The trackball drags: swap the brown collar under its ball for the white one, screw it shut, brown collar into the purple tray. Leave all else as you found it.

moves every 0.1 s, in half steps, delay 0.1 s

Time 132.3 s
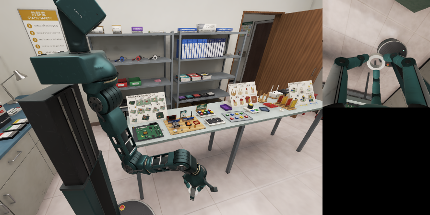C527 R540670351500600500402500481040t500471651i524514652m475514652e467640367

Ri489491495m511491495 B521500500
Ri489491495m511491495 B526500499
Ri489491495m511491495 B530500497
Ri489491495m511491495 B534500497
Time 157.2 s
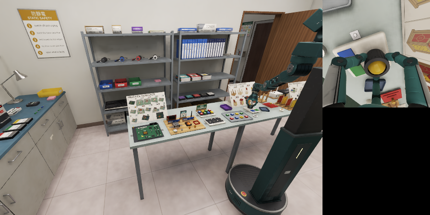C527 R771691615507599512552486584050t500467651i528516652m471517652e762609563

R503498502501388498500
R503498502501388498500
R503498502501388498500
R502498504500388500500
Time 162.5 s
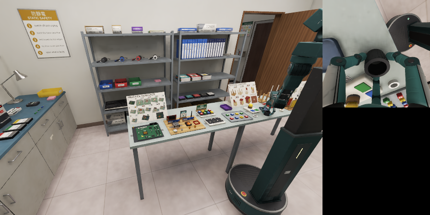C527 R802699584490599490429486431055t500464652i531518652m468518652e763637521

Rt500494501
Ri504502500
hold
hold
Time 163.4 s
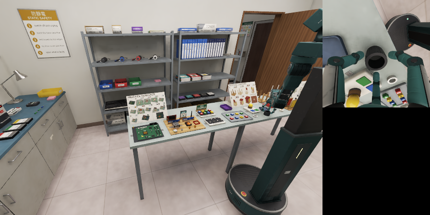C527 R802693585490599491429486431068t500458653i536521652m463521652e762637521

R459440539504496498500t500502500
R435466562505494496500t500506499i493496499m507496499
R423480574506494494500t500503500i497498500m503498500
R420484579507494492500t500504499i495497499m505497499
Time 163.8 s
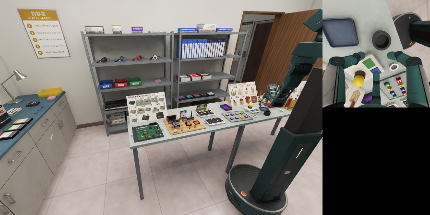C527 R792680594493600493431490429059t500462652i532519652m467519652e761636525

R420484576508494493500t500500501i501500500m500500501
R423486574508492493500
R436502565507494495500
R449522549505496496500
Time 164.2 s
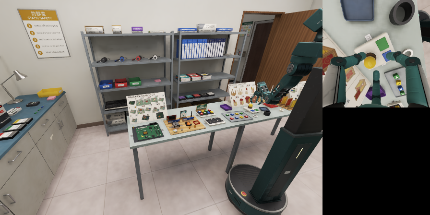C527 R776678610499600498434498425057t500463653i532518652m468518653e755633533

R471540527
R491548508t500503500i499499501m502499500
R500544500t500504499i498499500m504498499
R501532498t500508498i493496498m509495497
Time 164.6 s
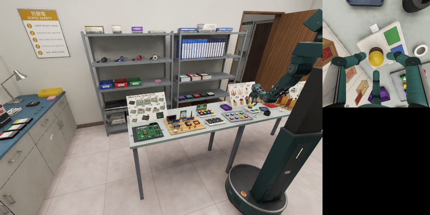C527 R771686615500600499435500424056t500464653i532518652m469518653e752632537

R501516498t500502500i499499500m501499500
Rt500499501i500500501
R500500500t500497501
Rt500503500i498499500m502499500
Rt500506500i495497500m504497500
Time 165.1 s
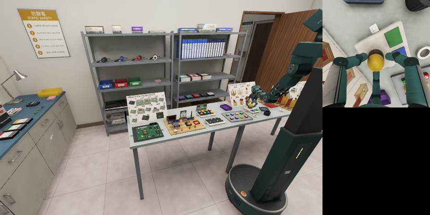C527 R771689615500600500435500424051t500467653i530517653m471517653e753632536

hold
Rt500506500i496498500m504498500
R500500500t500500499i496497500m500500499
Rt500502499i499500500m501499500
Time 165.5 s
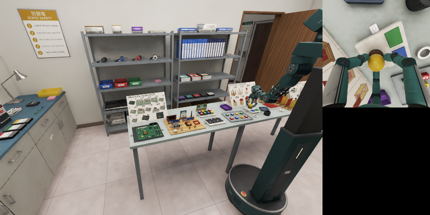C527 R771689615500600500435500424042t500471653i525515653m474515653e753632536

Rt500507498i494497498m507496498
Rt500511497i490494496m512493496
Rt500511496i489493495m513493495
Rt500509497i490494496m511494496
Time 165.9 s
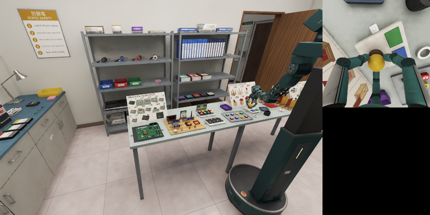C527 R771689615500600500435500424040t500472653i524514653m475514653e753632536

hold
Ri491495496
hold
R500496500
R502478501
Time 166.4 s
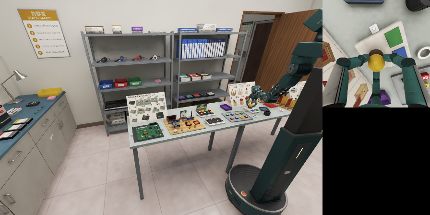C527 R771689615500600500435500424039t500473653i524514652m475514653e753632536

R509460500
R535460499
R565474498
R587490497t500511496i489494495m512492495
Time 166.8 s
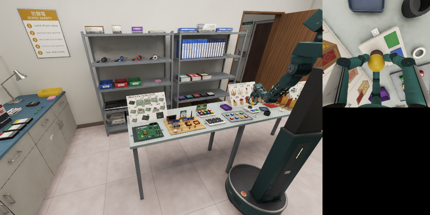C527 R776682615500600500435500424039t500473653i524514652m475514653e754632537

R596504497500502500500t500512496i487493495m514492494
R597510495i487492495m515491494
R596508497
R594508496
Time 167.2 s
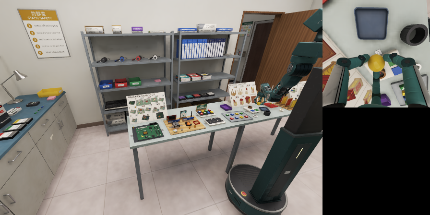C527 R793683615499600500434500425039t500473653i524514652m475514652e762630539

R590508496501502498500m514491494
R571508497
R548504497
R526500499
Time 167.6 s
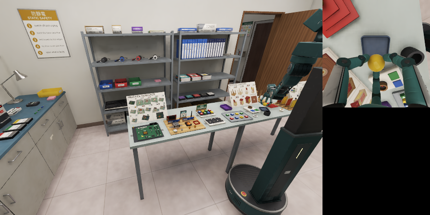C527 R812685614500600500433500426039t500473653i524514652m475514652e771626541

R512500500
hold
hold
hold
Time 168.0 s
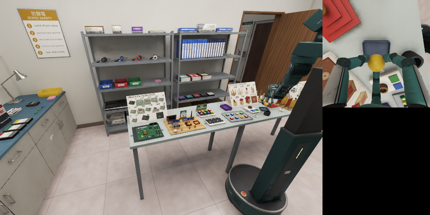C527 R815685614500600500433500425039t500473653i524514652m475514652e773625542

hold
R498520499
R498542499
R498550499
R500546500
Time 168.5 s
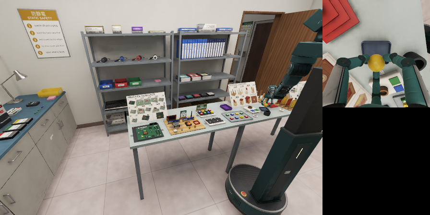C527 R815689614500600500433500425039t500473653i524514652m475514652e773624542

R500536500
R500524500t500509497i490494496m511493496
R500510500t500503499i496498499m504498499
Rt500499500i501500500m499500500
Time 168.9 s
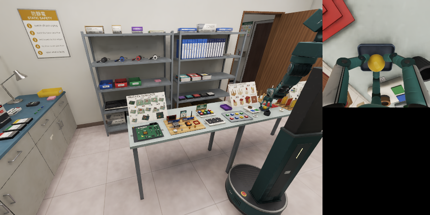C527 R815697614500600500433500425039t500473653i524514652m475514652e773623544

Rt500499500i501501500
Rt500498500i502501500m499501500
Rt500498500i502501500m498501500
Rt500494500i504503500m495503500
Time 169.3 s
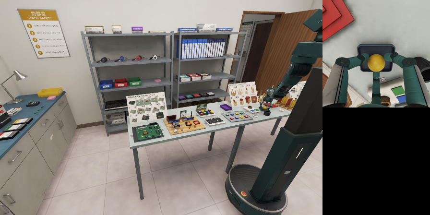C527 R815697614500600500433500425044t500470653i526515652m473515653e773623544

Rt500494500i505503500
hold
Ri502501500
hold
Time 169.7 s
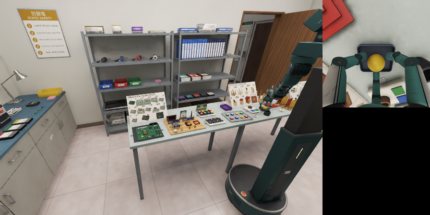C527 R815698614500600500433500425055t500464653i531518653m469518653e773623544

hold
R500476500
R497450501
R488432500
R473434499t500499500i501501500m499501500
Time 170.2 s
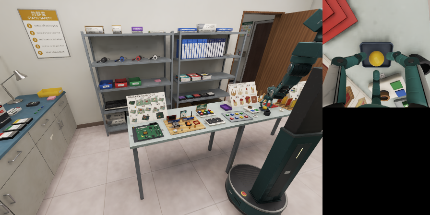C527 R814691614500600500433500426055t500464653i531518653m469518653e773624543

R443454502
R413484503
R396500505499498502500
R394502504
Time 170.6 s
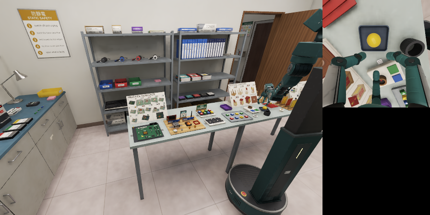C527 R801683614500600500433501425057t500463653i532518653m468519653e766628540

R396502505
R399504504500498500500
R408512503
R423522502
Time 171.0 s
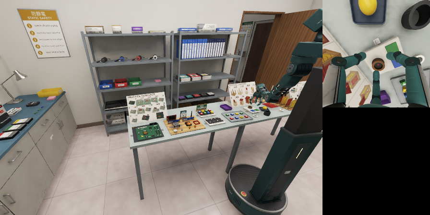C527 R779684615500600501435501424058t500463653i532518653m468519653e757631537

R453534501
R483542502t500502500i499500500m501499500
R497538501i499499500
R502528501
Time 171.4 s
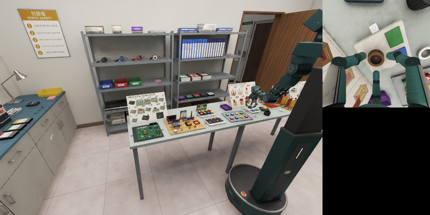C527 R771691615500600500435500424056t500464653i532518653m468518653e752632536

R503514499
hold
hold
Rt500504500i497498500m503498500
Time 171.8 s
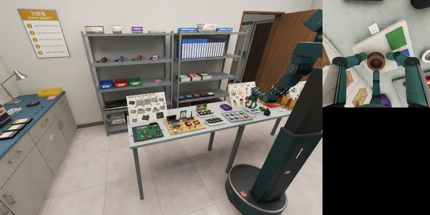C527 R771694615500600500435500424055t500465653i531518653m469518653e752632536

Rt500506500i495497500m505497500
Rt500506500m505497500
Rt500506500i495497500m505497500
Rt500501500i495497500m505497500
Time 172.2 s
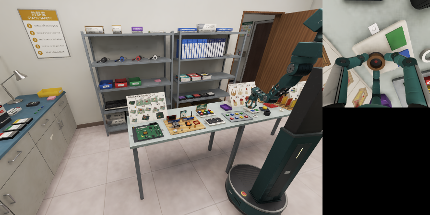C527 R771694615500600500435500424045t500470653i527516653m473516653e752632536

Rm501499499
Rt500506498i496498499m505497498
Rt500511496i492495496m510494496
Rt500512496i490494496m512493496
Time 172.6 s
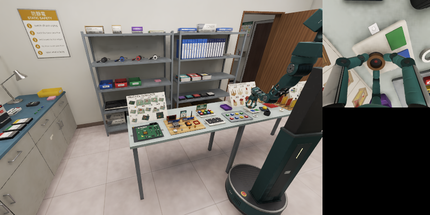C527 R771694615500600500435500424042t500470653i525514653m474515653e752632536

hold
Rt500510497
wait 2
R496476500
R488454498500498500500
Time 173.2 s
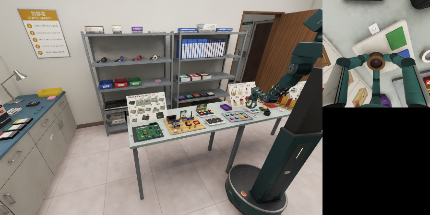C527 R771694615500600500435500424040t500472653i524514653m475515653e753632536

R458450492500492500500
R428460489499488502500
R407472486497486501500
R400478486498484499500t500511496i489493495m513492495
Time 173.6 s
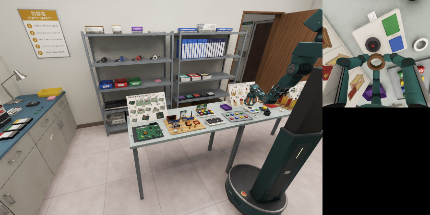C527 R760684614500600500439500420040t500472653i524514653m474515653e750633534

R399484488500482500500t500512495i488493494m513491494
R399486491500482500500
R398488497499484502500t500512496i488493495m513491494
R397492508499484502500
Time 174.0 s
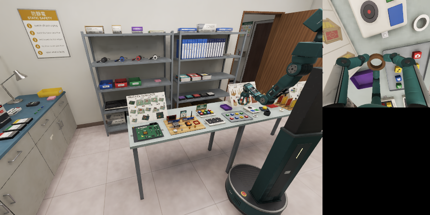C527 R739681611501600500450500413040t500472653i524514652m475515653e743634532

R399500523499482502500
R403506537500482500500
R412514549500484500500
R421518554501486503500t500513496i487492495m514491494
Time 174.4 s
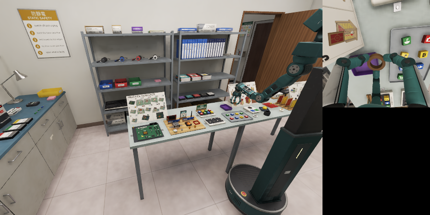C527 R718681617501600500461500408040t500472653i524514652m475515653e734630537

R443516548501488503500m514491494
R463512536502492501500m514491494
R482508520t500513495m514491494
R492502509
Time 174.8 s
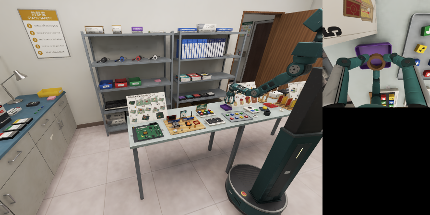C527 R707684626500600500468500405040t500472653i524514652m475515653e727621548

hold
hold
hold
R495526501500498500500
R492552502
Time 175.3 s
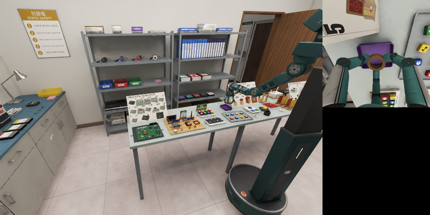C527 R706684626500600500468500405040t500472653i524514652m475515653e726620549

R492562502
R495556504
R499544502
R500528500t500510497i490494496m511493496
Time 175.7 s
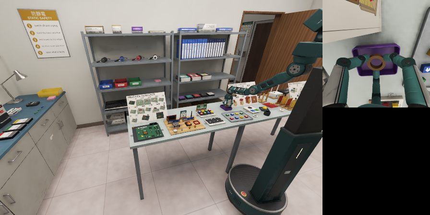C527 R705696627500600500469500405040t500472653i524514652m475515653e724616553

R501514498t500503499i497498499m504497499
Rt500499500i501500500m499500500
Rt500499500i501501500m499501500
Rt500499500i501501500m499501500
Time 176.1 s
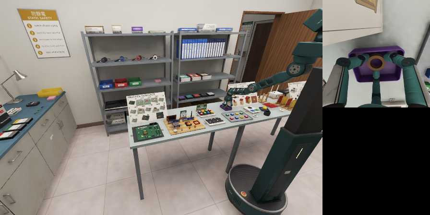C527 R705700627500600500469500405042t500471653i525514652m474515653e723613556

Rt500498500i502501500m498501500
Rt500496500i503502500m497502500
hold
Ri501501500
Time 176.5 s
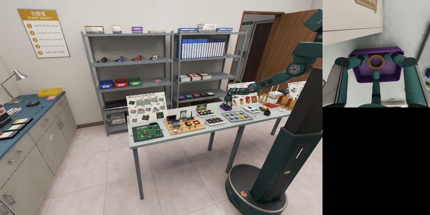C527 R705700627500600500469500405047t500468653i527516652m472516653e723613555

hold
hold
hold
R501474503
R501448498
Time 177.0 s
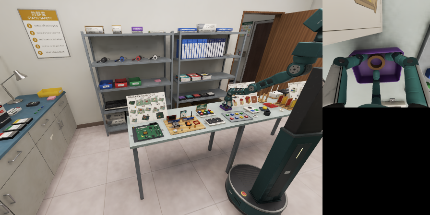C527 R705700627500600500469500405051t500466653i529516652m470517653e723613555

R505432482500502500500t500499499m501500499
R510434462500506500500t500498499i502501500m500500499
R520448433500514500500t500495499i504503500m497502499
R528468410498518499500t500496500m496502500
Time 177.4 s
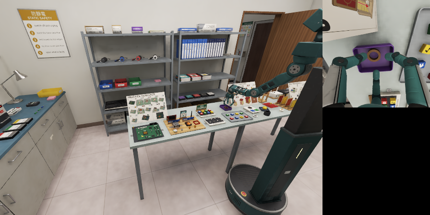C527 R706687623500600501467501406052t500465653i529517652m470517652e726622546

R539482400497522501500
R549488406497522501500
R564498417498524499500
R577506429498524499500
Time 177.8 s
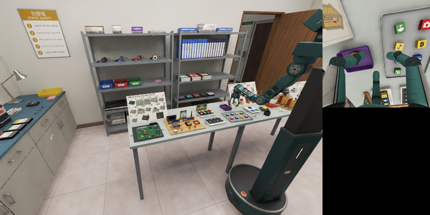C527 R714682604499600501454500411060t500462653i533519652m467519652e733634529

R588514442498524499500
R593518450498524499500
R596522453498524499500
R595522455498524499500
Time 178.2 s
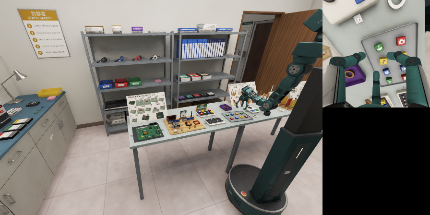C527 R731684591499600500439500421060t500462653i533519652m467519652e742640516

R595520455500524500500
R593520454501522498500
R590524455499522497500
R583526460499520497500
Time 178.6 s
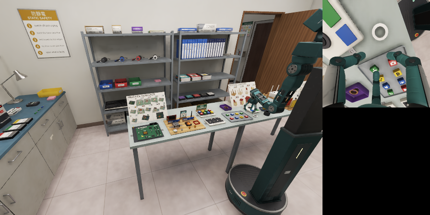C527 R751689581499600500426499432060t500462653i533519652m467519652e747642505

R554532473500514500500
R526536487
R509526496499502497500
R503514499
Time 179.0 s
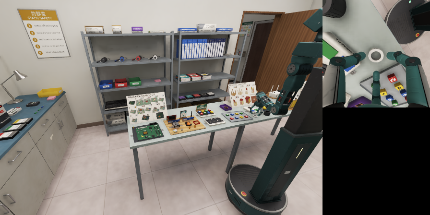C527 R763694576499600500420499440060t500462653i533519652m467519652e748642499

hold
hold
hold
R500510500
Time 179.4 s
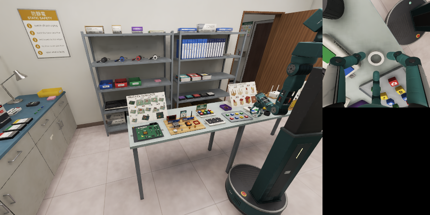C527 R764697575500600500420500441060t500462653i533519652m467519652e748642499

R500522500t500503500i498499500m502499500
R500524500t500503499i496498499m503498499
R500520500t500507498i492495498m508495498
Rt500501500i499499500m501499500
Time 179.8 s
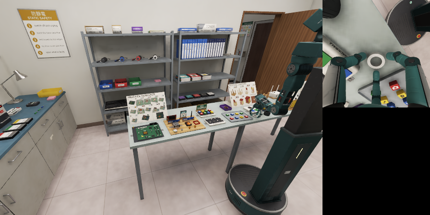C527 R764701575500600500420500441054t500464652i530518652m469518652e748642499

R500504500t500504499i496497499m504497499
Rt500498501i503502501m497501501
Rt500503501i497498501m503498501
Rt500508501m507496501
Rt500509500
